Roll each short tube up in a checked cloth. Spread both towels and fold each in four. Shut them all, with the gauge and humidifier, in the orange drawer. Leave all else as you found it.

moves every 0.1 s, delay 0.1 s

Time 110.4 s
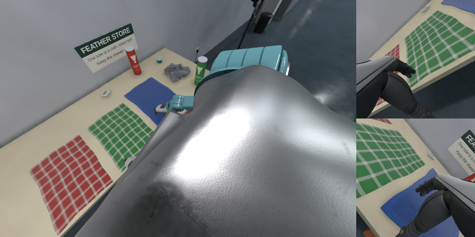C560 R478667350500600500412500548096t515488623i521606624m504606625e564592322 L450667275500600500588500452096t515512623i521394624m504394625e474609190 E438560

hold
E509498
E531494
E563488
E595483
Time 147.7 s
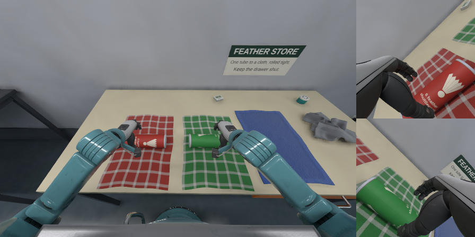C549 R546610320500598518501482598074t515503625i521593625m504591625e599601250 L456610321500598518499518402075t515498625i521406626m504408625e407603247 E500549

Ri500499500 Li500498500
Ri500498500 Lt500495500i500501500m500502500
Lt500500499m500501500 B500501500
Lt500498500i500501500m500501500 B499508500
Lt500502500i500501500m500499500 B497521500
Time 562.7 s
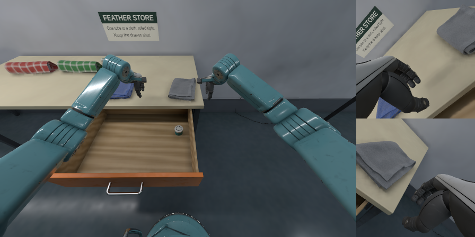C549 R544596379502600500508499600036t515522624i521572625m504575625e583563296 L452596384500600504500504400036t515479625i521428625m504427625e421571293 E500549

R520499517500505501500t500507499i500495499m500497500 L502500513497500500500
R510500509t500499500i501500500m500498500 L501500507
R503500503t500502500i500498500
R500500500501500500500t500496501i500503501m500499500 L500500500500500500500
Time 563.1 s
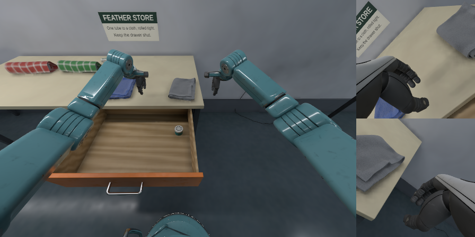C549 R551595385500600500514500599033t515524623i521570625m504573625e582560298 L453595389500600500500500400036t515479624i521428625m504427625e428564298 E500549

hold
hold
hold
B504507500
B510518501
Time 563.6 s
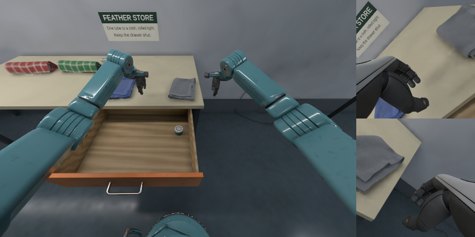C549 R551595385500600501514499599036t515522624i521572626m504573625e583560297 L453595389500600500500500400036t515479624i521428625m504427625e428564298 E500549

B517531502
B523541502
B527547502
B529550502
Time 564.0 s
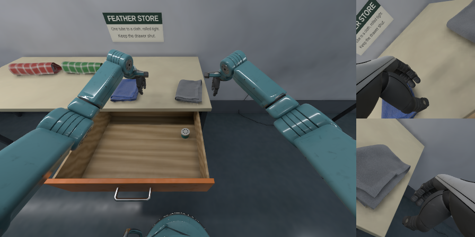C549 R551595385500600501514499599036t515521624i521572626m504573625e583560298 L453595389500600500500500400036t515479624i521428625m504427625e428564298 E500549

B528550502
B526546502
B521538502
L501499500 B516528501
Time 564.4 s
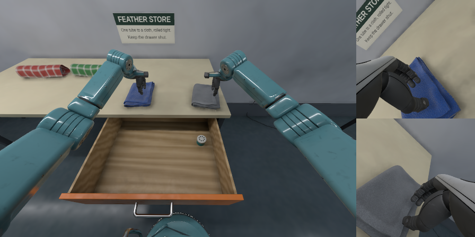C549 R551595385500600501514499599036t515521624i521572626m504573625e583560297 L453596389500600500500500400036t515479624i521428625m504427625e428564298 E500549

B509516500
hold
hold
hold
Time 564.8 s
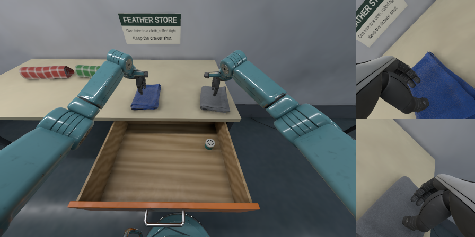C549 R551595385500600501514499599036t515521624i521572626m504573625e583560297 L453596389500600500500500400036t515479624i521428625m504427625e428564298 E500549

hold
hold
hold
hold
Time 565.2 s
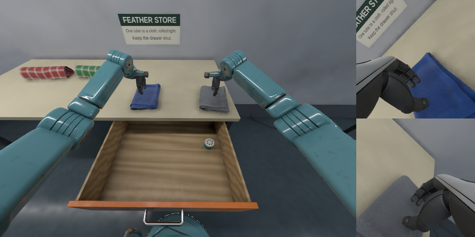C549 R551595385500600501514499599036t515521624i521572626m504573625e583560297 L453595389500600500500500400036t515479624i521428625m504427625e428564298 E500549

hold
R501505500 L501505500
R502510500 L502511499
R503515500 L503516499
R503516501 L503518499500501500500
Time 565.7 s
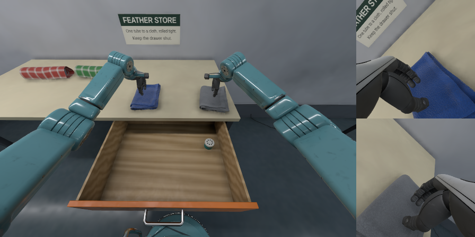C549 R551597385500600501514499599036t515521624i521572626m504573625e583561297 L453598389500600500500500400036t515479624i521428625m504427625e428565298 E500549

R502515500500501500500 L502516500
R501513500 L501513500
R500512500 L500512500
R500510500 L500510500
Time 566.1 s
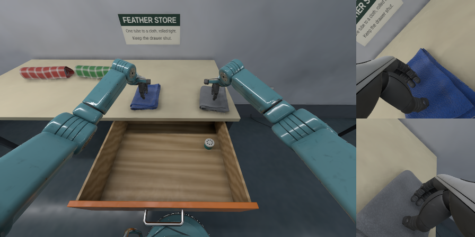C549 R552604385500600501515499599036t515521624i521572626m504573625e583564296 L454604388500600500499500400036t515479624i521428625m504427625e429568297 E500549

R500508500 L500507500
R500506500 L500505500
L500503500
R500502500 L500502500
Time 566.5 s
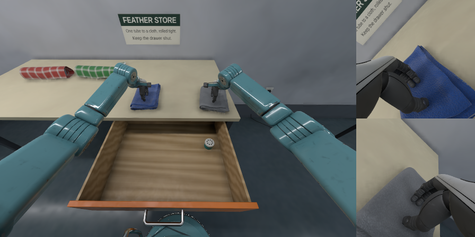C549 R552607385500600501515499599036t515521624i521572626m504573625e582565296 L454607388500600500499500400036t515479624i521428625m504427625e429569296 E500549

hold
hold
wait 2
R500501500 L500501500
R500502500
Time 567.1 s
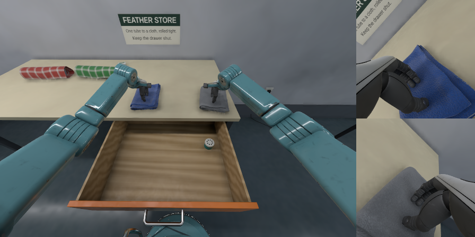C549 R552608385500600501515499599036t515521624i521572626m504573625e582566296 L454608388500600500499500400036t515479624i521428625m504427625e429569296 E500549

hold
R500502500 L500501500
L500502500
hold
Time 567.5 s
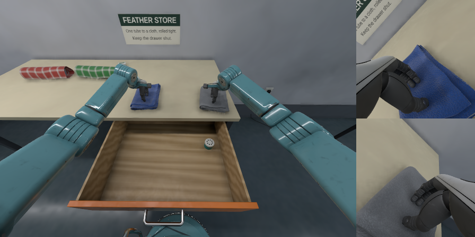C549 R552608385500600501515499599036t515522624i521572626m504573625e582566296 L454608388500600500499500400036t515479624i521428625m504427625e429569296 E500549

R500501500
R500502499 L500501499
R499502498500499500500 L500501497
R499501496 L500501495
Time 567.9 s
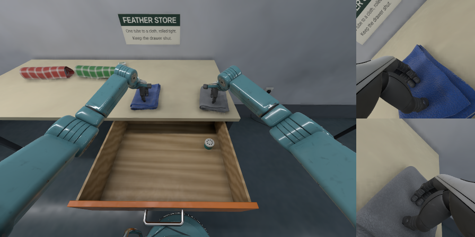C549 R552609385500600501515499599036t515522624i521572626m504573625e582566295 L454609388500600500499500400036t515479624i521427625m504427625e429569296 E500549

R499501494500499500500 L500501493t500501500
R499501492500499500500t499499500i500500499 L499501491
R499501491500498500500m499500501 L499501490
R498502491 L500501489
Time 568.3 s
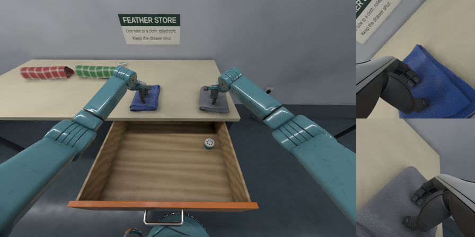C549 R552609383500600501513499599036t515522624i521573625m504573625e584567294 L454609385500600500499500400036t515479624i521427625m504427625e427572294 E500549

R498502491499498500500 L500501489
R499501491499498500500 L500502489
R498501491500498500500t500498501 L500501490
R498502490500498500500i501500501 L500501489
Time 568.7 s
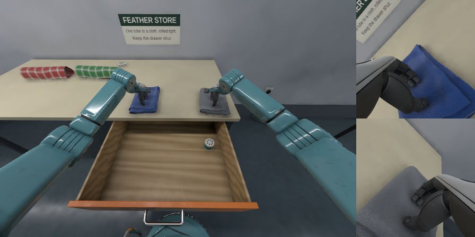C549 R551609379500600501510499600036t515522624i521573625m504573626e587569292 L454609380500600500499500400036t515479624i521427625m504427625e424575292 E500549

R498502490t501498501 L500501489
R499502491499498500500 L500502489t499501501
R498502491t501498500i500499500m501500500 L500501490
R498502490500498500500 L500501490
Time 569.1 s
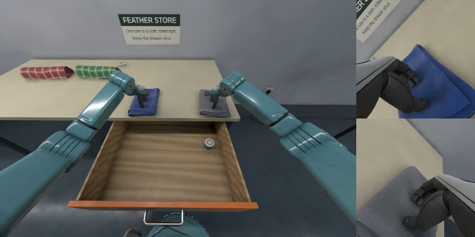C549 R550609375500600501507499600036t515522625i522573626m504573626e590571290 L454609376500600500499500400036t515479625i521427625m504427625e421578289 E500549

R498502490500498500500 L500501489
R499502491m500499499 L500501489m500501500
R499502491499498500500t500498500 L499502489t500502500
R498502490 L499501489
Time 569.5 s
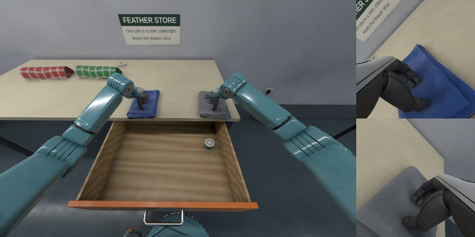C549 R549609371500600501505499600036t515521625i521572626m504572625e592572289 L454609371500600500499500400036t514479625i521427625m504427625e419581286 E500549

R498502490499498500500 L500501489
R498502491 L500502490t501501500
R499502492500498500500 L500502491
R499502493t499498500i499500500m500500501 L500501492t501501500
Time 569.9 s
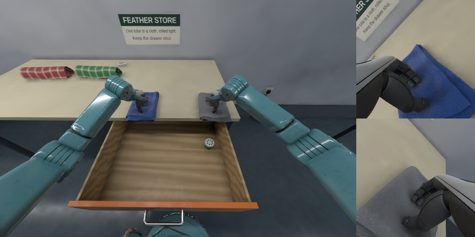C549 R549609367500600501502499600036t515521624i521572625m504572625e594573287 L454609367500600500499500400036t515479625i521427625m504428625e416583284 E500549

R499502495 L500501494t501502500
R499502497 Lt500502499
L500502499
Rm500501500
